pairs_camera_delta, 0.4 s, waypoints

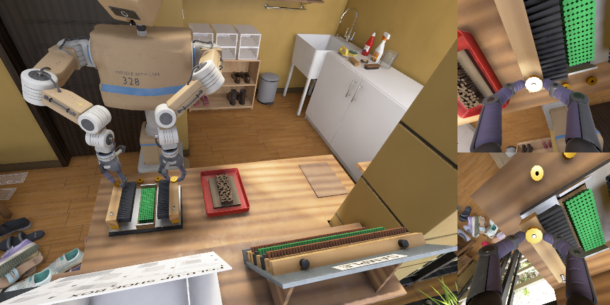R -454 121 956, -8 73 68, 92 32 -24, 28, tips 0 -22 145, 0 23 146. L -233 109 997, -7 73 68, -99 -10 0, 28, tips 0 23 146, 0 -22 146. Base. Camera 1689, 8 -73 -68

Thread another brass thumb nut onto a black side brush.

R: position x=+1 y=-1 z=-1 rotation rx=+0.0 ry=+0.1 rz=+0.1 grip=+6 thumb thumb_x=+0 thumb_y=-3 thumb_z=+0 index index_x=+0 index_y=+3 index_z=+0 | L: position x=+0 y=-2 z=-2 rotation rx=+0.0 ry=+0.1 rz=+0.1 grip=+10 thumb thumb_x=+0 thumb_y=+5 thumb_z=+0 index index_x=+0 index_y=-6 index_z=+0 | base forward=+0 left=+0 turn_left=+0.0
